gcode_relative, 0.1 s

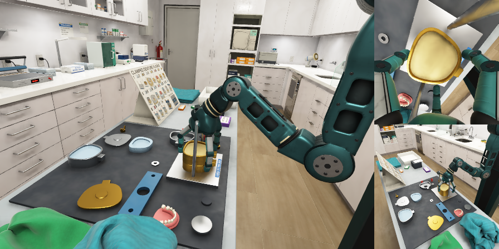R 399 -81 951, 6 -7 -100, -100 -3 -6, 115, tips 0 -66 152, 57 33 152, -57 33 153. Base. Camera 275 485 1287, 27 -88 -38, -95 -32 5

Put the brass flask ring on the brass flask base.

G91 G1 X0.6 Y-0.6 Z11.4 A0.7 B0.5 C1.5 S110.8
M100 (thumb) 0.0 1.9 0.4
M100 (index) -2.5 -1.6 0.5
M100 (middle) 2.0 -0.9 0.5
